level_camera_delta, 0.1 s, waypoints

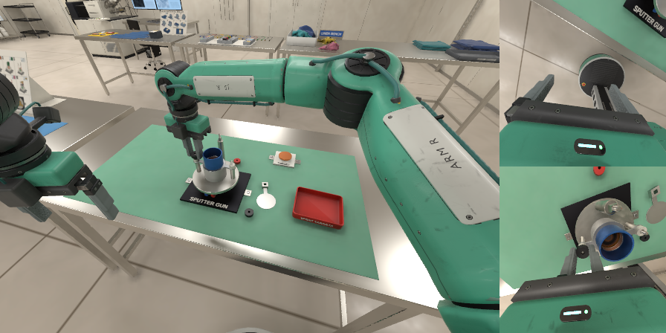R -163 366 458, 1 100 -1, 92 -1 -39, 24. L -306 295 199, 0 100 0, 100 0 3, 110. Camera 502, 0 68 74, 100 0 0

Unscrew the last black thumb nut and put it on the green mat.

R499500500500445501476 L499500500500500500500
